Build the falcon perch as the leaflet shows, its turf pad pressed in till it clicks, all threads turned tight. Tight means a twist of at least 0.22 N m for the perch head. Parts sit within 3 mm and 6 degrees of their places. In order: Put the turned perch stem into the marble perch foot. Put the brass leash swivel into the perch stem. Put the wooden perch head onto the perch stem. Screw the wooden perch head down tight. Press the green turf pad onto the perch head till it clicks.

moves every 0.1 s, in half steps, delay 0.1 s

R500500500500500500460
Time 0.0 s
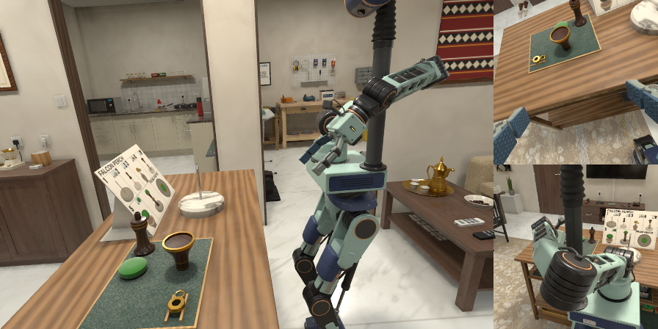C517 R539561432428569489495511599138e657504496

R510490502500500500460
R524474505500500500460
R546454507499500498460
R567434509499500498460
R586422510497500499500
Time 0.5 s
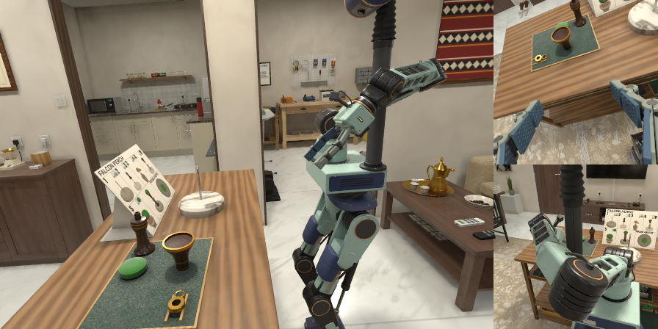C517 R547554433429570488495512599096e659506501

R601416508497500499500e513524568
R610418504497500499500e506516562
R612422503497498497500e503514553
R614426502494496496500e501512543
R616428502494496496500e498506538
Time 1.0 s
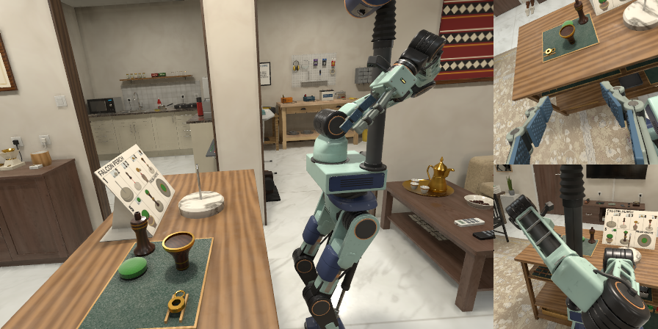C517 R575532435431570483492516598078e661512520

R618430503491494495500
R622432506491494493500
R621434515489492489500
R621436521486490488500e487484536
R611438538485488485500e482484551
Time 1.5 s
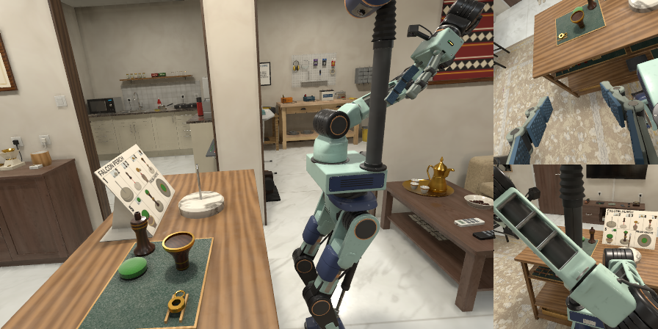C517 R611512439437572470486527595078e660512532

R603438559483486481500
R582444583483484479500
R561448605482484477500
R537454621482484477500
R514458628484484478500e445508603
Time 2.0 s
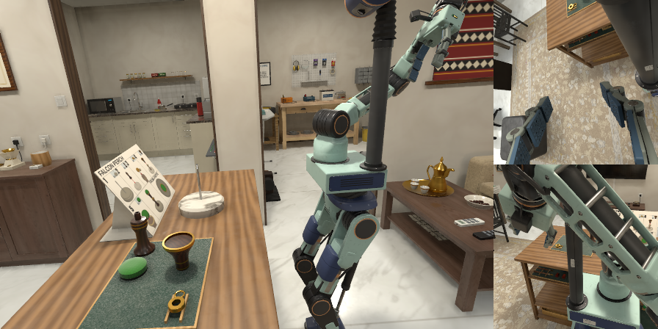C517 R630498460455575452480544587078e654512548

R496464632487484479500e438510600
R478468630489486479500e436514590
R465472625489486479500e432516582
R452472624489484479500e426516578
R440474620488482477500e417518576
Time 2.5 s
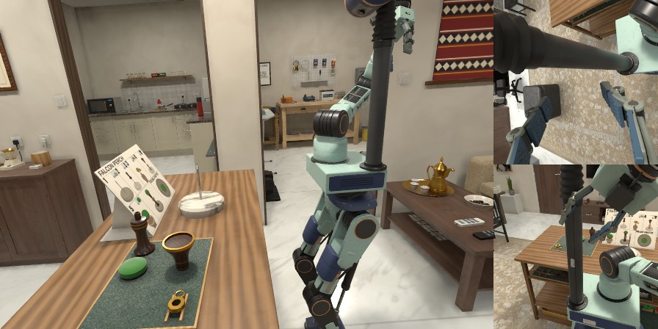C517 R625488495479574436478560577078e637516574

R428478614487480473500e412518569
R412484584488478470500e408512560
R397492543489476468500e404504551
R394504484492480471500e415492535
R407516428498486479500e438476517
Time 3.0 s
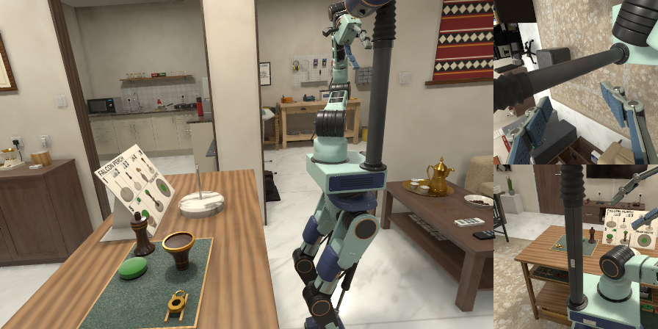C517 R599484515517566427483575563078e607520593

R425524393500492485500e457458501
R437528381502496488500e503440475
R442530377501498493500e538420452
R446532375502498495500e544406434
R444534376503500497500e512406436
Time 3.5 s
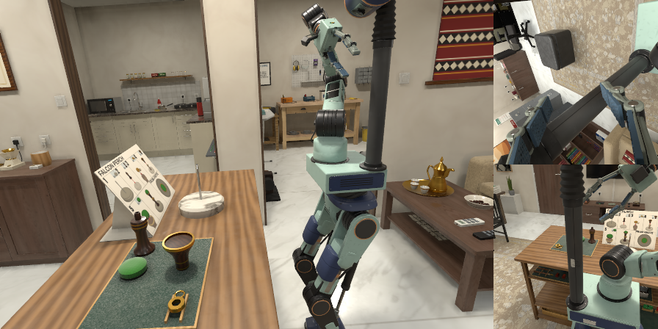C517 R583491487528565429487576564078e605506589

R441536375503500497500e476408443
R443538379504500498500e455410443
R441540379504500500500e444410434
R437542381505500502500e440412423
R435544386504500505500e439418411
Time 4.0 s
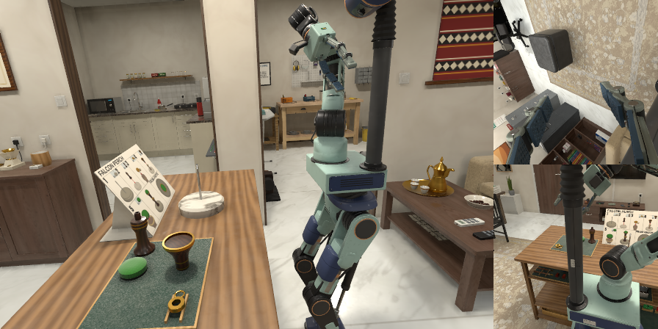C517 R568501454532568434487572568078e597480571

R428548389505498507500e438424398
R424552395506496508500e440434388
R414556404505494513500
R406560416503490518500
R404560436503486523500
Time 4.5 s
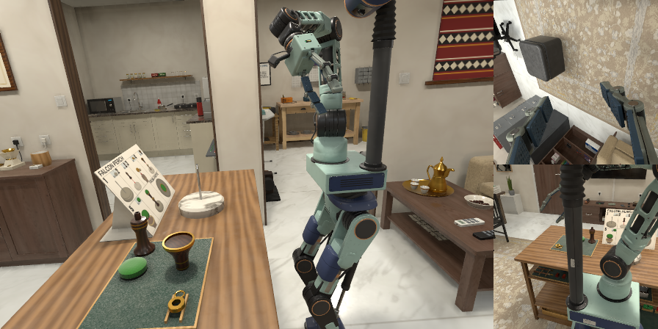C517 R548514426530574441478566571078e581460541

R406556457502486525500
R422544474498488522500
R445530488498492516500
R468518496498496510500
hold
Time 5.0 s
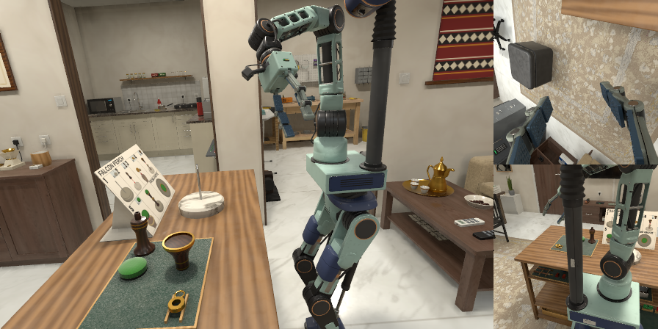C517 R528526417524579444458560568078e574455516

R497502499
hold
hold
hold
Re493500509
hold
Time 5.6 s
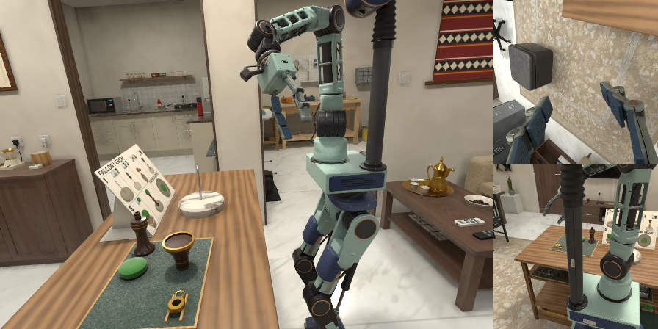C517 R527527417523579444458560568078e574455516

Re489500511
hold
R498500501e489502511
R483508507502500504500
R466518512502498506500
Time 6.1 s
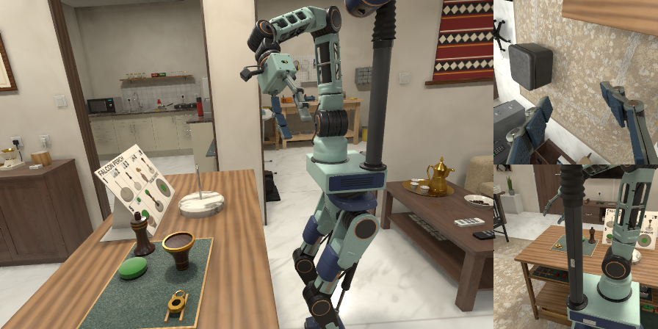C517 R527527417523579444457560568078e571455518

R441532520502498510500
R425540527502498516500
R414546532503496518500
R410546533504496520500
R407548532504496520500
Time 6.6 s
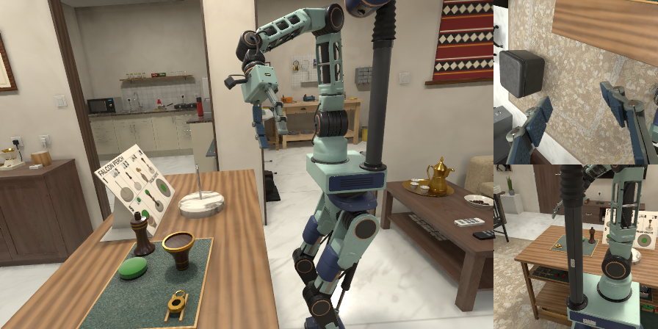C517 R511535423515583446450554568078e571455508

R409548531502496521500
R409548531502496521500e475518424
R409548531500496520500
R407548532500494522500
R410548533500494522500
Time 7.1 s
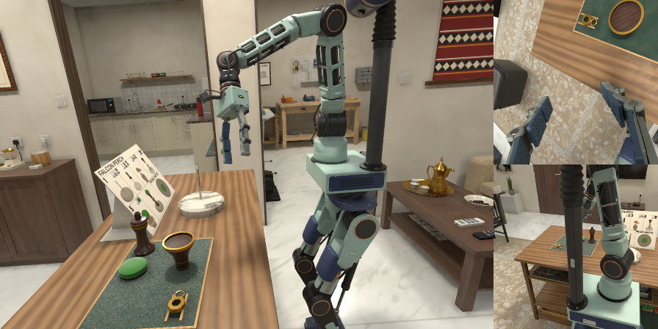C517 R485549431502585448438542566078e564459486

R410548533498494522500
R409546531498494520500
R409546531498494520500
R408548530497494523500e434538476
R410548529497494523500e431540481
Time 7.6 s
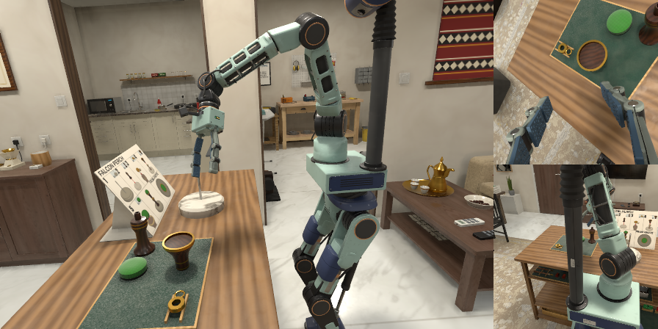C517 R460562440490584446426530561078e548468476

R410548529496492521500e429542491
R408548530494492522500e425546501
R408548528492490523500e425550507
R410548524493490525500e425554512
R410550522493490525500
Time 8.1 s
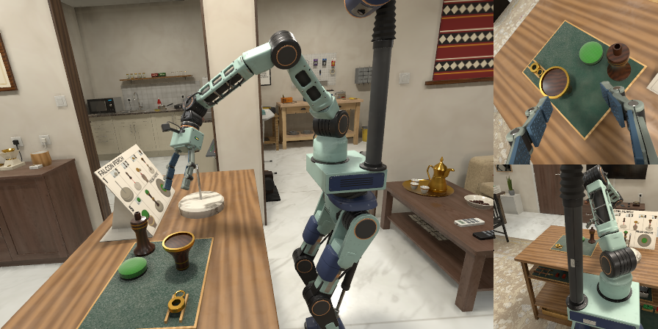C517 R435575448479578441417517553078e527481473

R414550516491488525500
R423546508489488526500
R442536500490490522500
R462526496492492516500
R481512495496496510500
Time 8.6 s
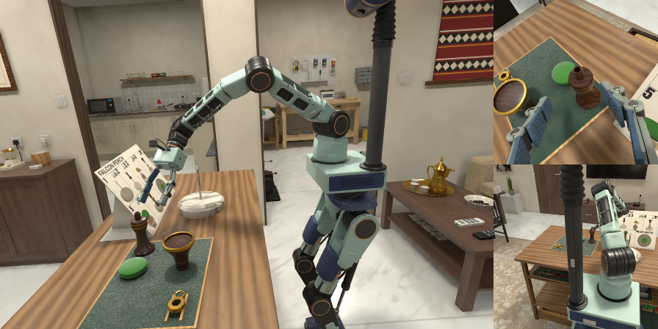C517 R413589452471567432409502541078e506499480

hold
hold
hold
hold
hold
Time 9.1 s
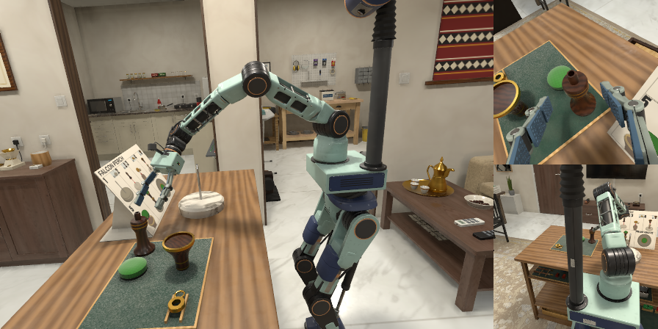C517 R411590451469565431408499540078e506499481

R495510487
R490522476
R486530467
R484532466
R484530468
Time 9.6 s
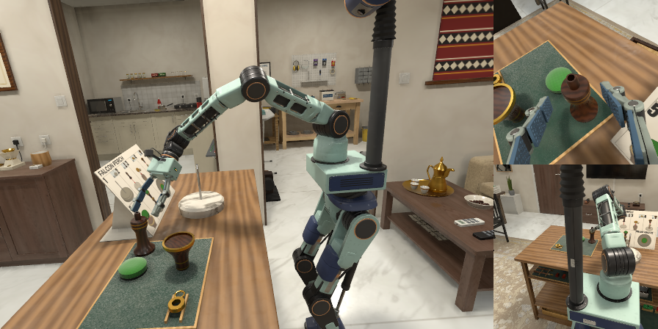C517 R409595446470565431408500540078e505503479

R486530471
R487526475
R491520478
hold
R498502496
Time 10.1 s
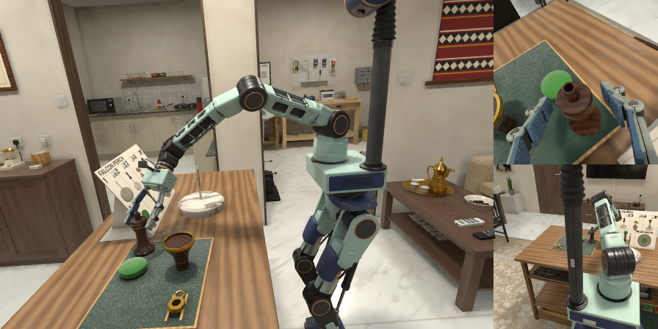C517 R406602439470565431408500540078e502510477

hold
R500500500499500503460
R500500500498500501460
R500500500500500500460
hold
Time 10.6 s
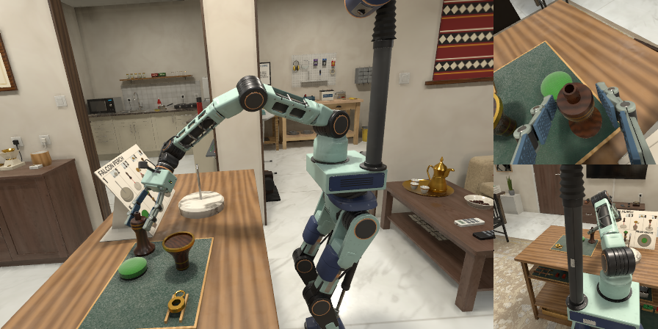C517 R406602439469565430408500540059e502510477

hold
hold
hold
hold
R501478502
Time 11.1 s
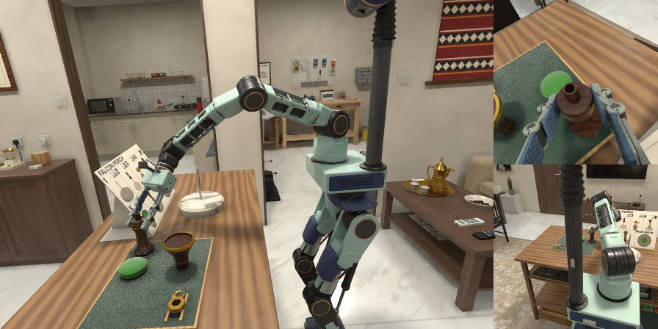C517 R406602439469565430408499540048e502510477

R504454505500502500500
R514434512500514500500e537444485
R524428522500526500500
R538422538502534499500
R546422554502536499500
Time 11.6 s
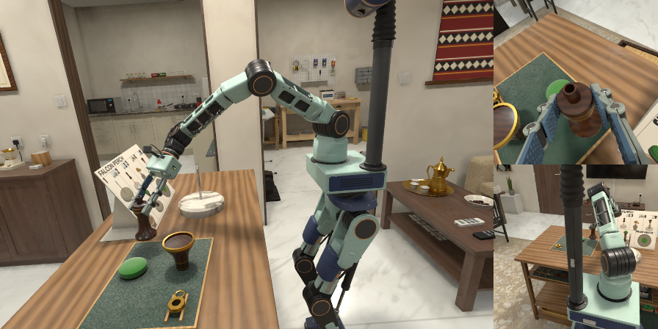C517 R410587442459565435415499552048e510499474

R548426564499534498500
R546428570499534498500
R543432573501534497500
R544430575502536499500
R542430576500536500500
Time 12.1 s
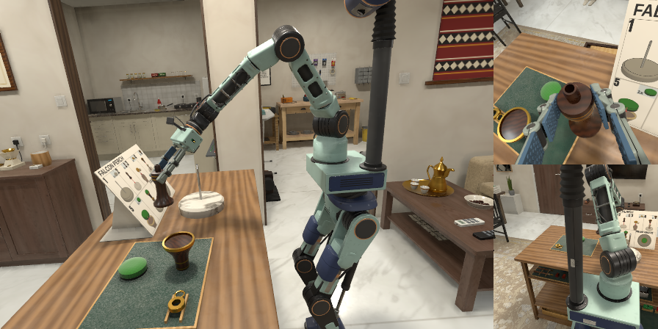C517 R422568461441565452437499578048e532474478

R540432576499536498500
R536438572501534497500
R532440567502532499500
R526454552500524500500
R517468536500516500500
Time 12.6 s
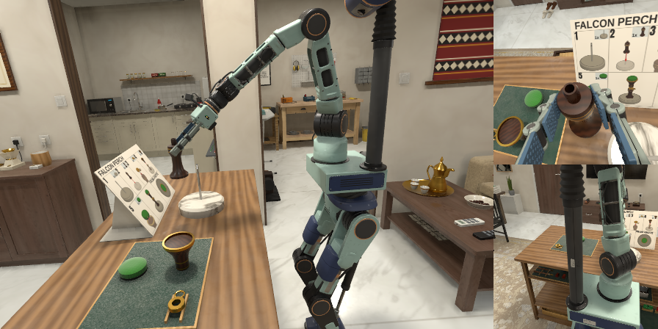C517 R433549481429565474466500594048e558458495

R506484519
hold
hold
hold
R503498518
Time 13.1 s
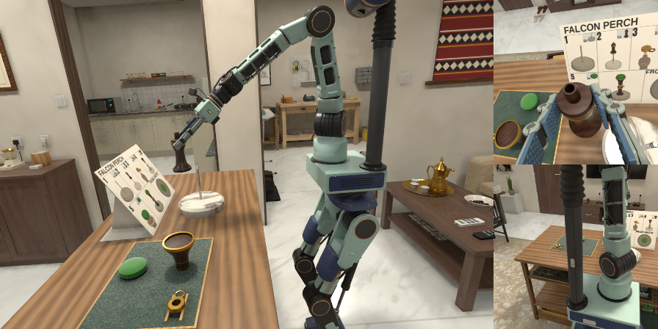C517 R434548484428565476469500595048e560457497

R510498539
R515498567
R519500587
R522500599498500501500
R522502599e501498517
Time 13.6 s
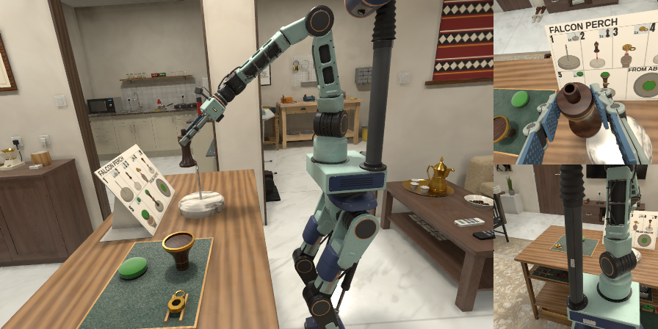C517 R437547500428565476468500595048e562456503

R519504581e496500506
R513508557e491502499
R506516530
R501522513
R499524503
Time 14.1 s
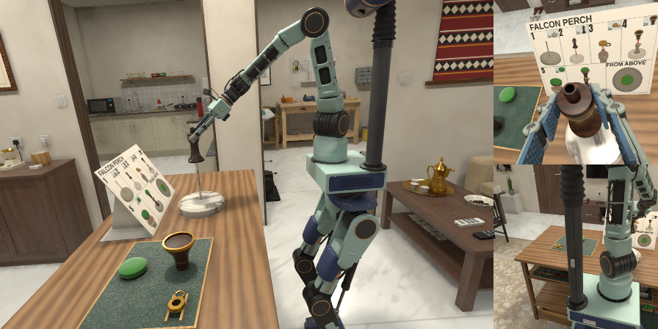C517 R440550516428565476468500595048e560457505

R501520502
R502516499501500502500
R500514500
R499512498
hold
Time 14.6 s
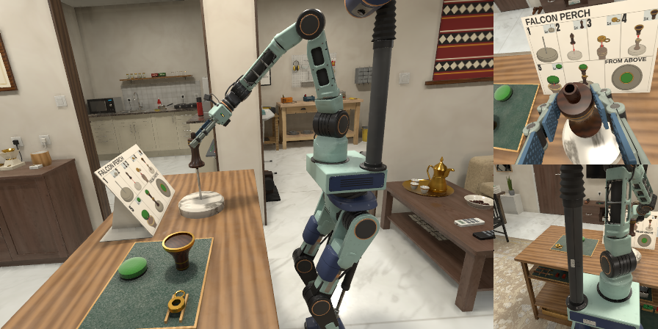C517 R440555517427564476469499595048e555458502

hold
hold
R502514499
R502534499
R499554498
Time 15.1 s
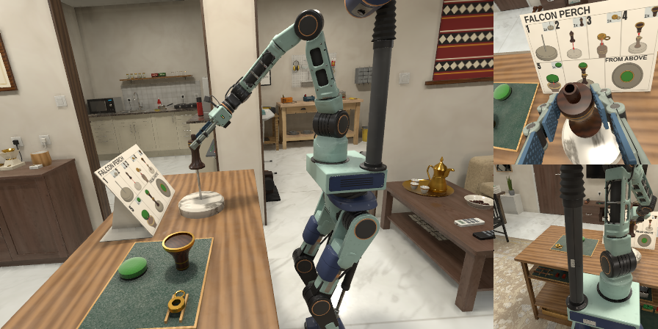C517 R441557517427564476468499595048e554458501

R499564498
R499572498e430534462
R499574498
R501574497
R501572497
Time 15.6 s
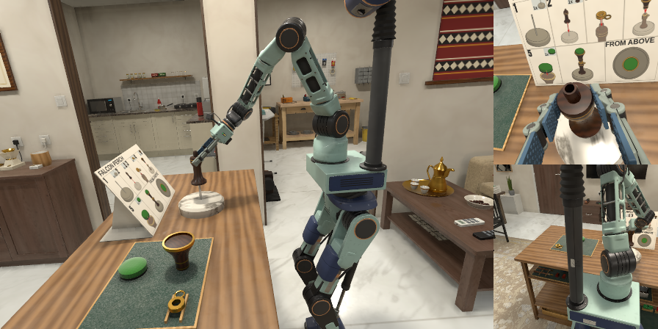C517 R440576517427564476468499595048e537466492

R499570498
R499564498
R501548497
R501530497
R501514497
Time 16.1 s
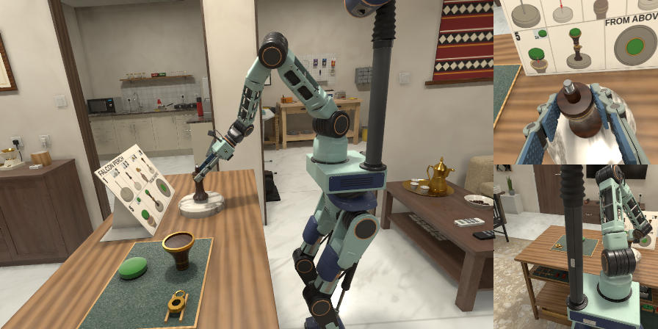C517 R440592517427564476469499595048e522478488

hold
hold
R499500498500500500530
hold
hold
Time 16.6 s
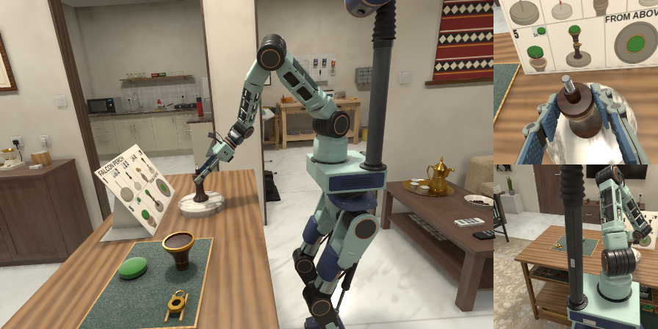C517 R440594516427564476469499595052e520479487

hold
hold
hold
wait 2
R519490505
R541482509499500498484
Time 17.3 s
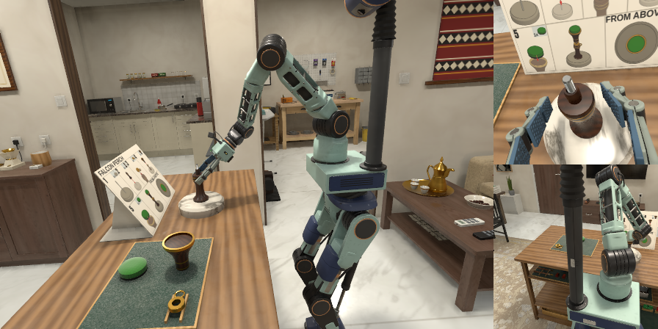C517 R442593517427564477469499595078e522478487

R562470509499496498500e542464513
R571462499501492497500
R559462460501484497500
R544466423500480496500
R524476401502480495500
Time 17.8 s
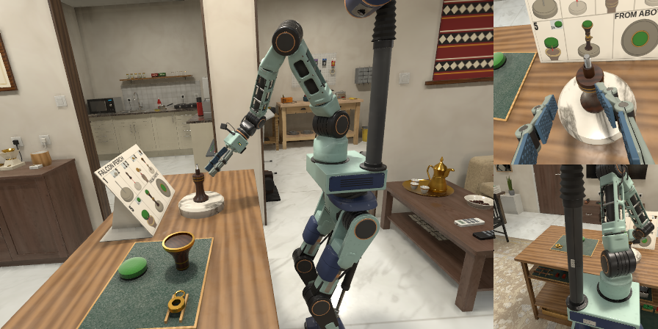C517 R456584513430566471461499592062e534469491

R511486391502480495500
R502496391501482497500
R499500394499484498500e520498474
R498504392499484498500
R496506391502484499500
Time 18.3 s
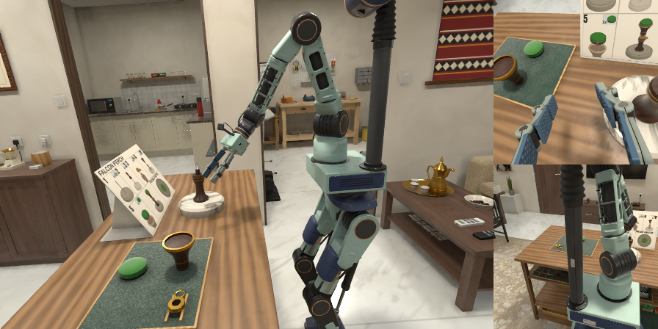C517 R459582484438568461447500585062e548463489

R494506392502486499500
R494506392499486498500
R494510392499486498500
R492510393500486500500
R494510392500486500500e498522453
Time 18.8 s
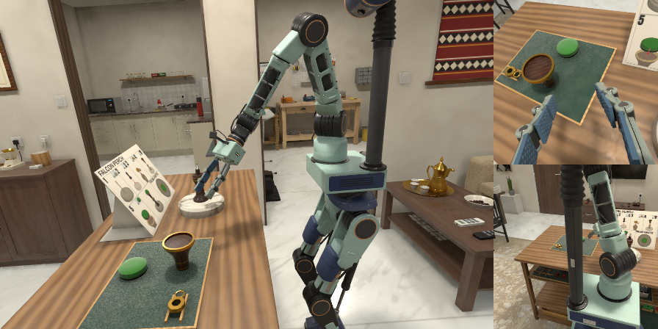C517 R458584454445570454436500577062e549465480

R495512394502486499500
R493512395502486499500
R490514394500486500500
R491516395500486500500
R493518395500486500500
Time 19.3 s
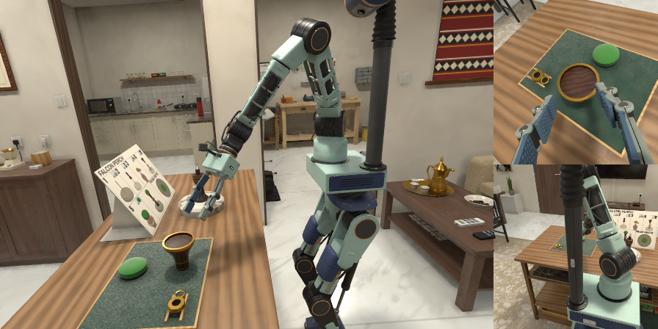C517 R456588424452571448426500568062e548472468

R491520395500486500500
R490524398500486500500e480542456
R491534400500484500500e476550454
R490544404502484499500e473556455
R487552417502484499500e468562459
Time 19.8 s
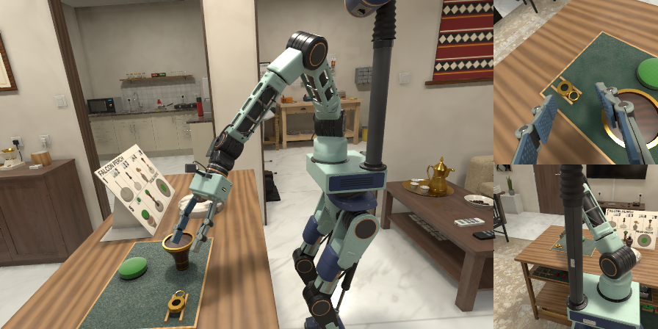C517 R454596396460572443418499557062e543482457

R488556429500484500500e468564464
R493548451500488500500
R494532470500494500500
R495516487
hold
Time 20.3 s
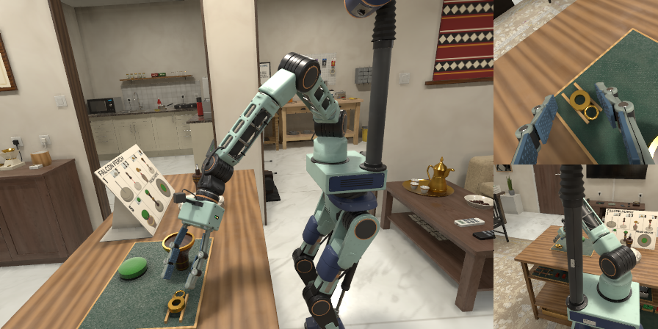C517 R452608381467573440412500548062e535497448

hold
hold
hold
R496514495
R494530490498498501500
R490542487
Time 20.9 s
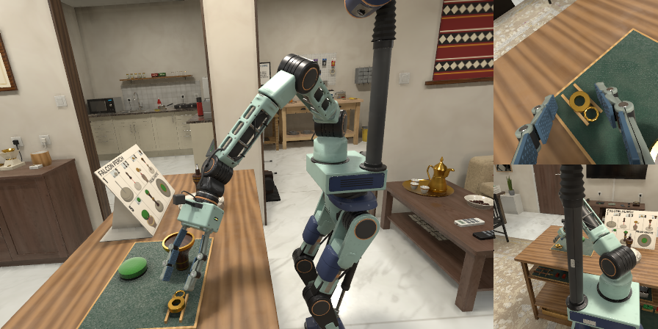C517 R452609380467573440412500548062e535498447

R491542489
R492534490
R494528492
R496516495
hold
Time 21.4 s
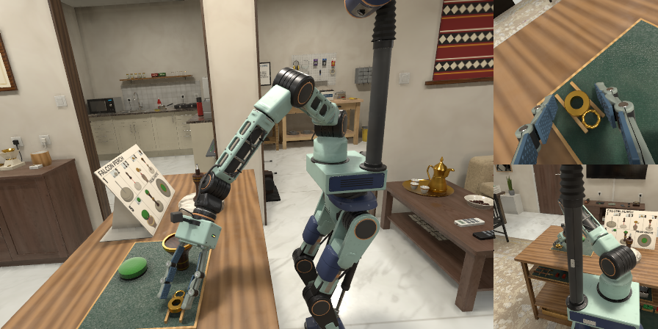C517 R450619377467572439412500547062e531508444

hold
hold
R502500499500500500463
hold
hold
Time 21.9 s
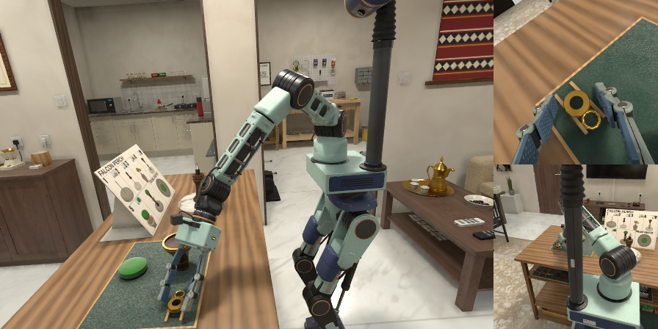C517 R450620377467572439412500547051e531508444

hold
hold
hold
hold
hold
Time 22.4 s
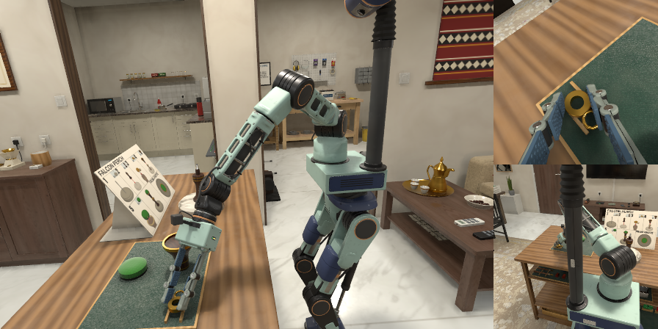C517 R450620377467572439412500547036e531508444

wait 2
R499480503
R499456507
R500430522499498498500
R501416539499494498500
R500416556500492500500
R499424570502492499500
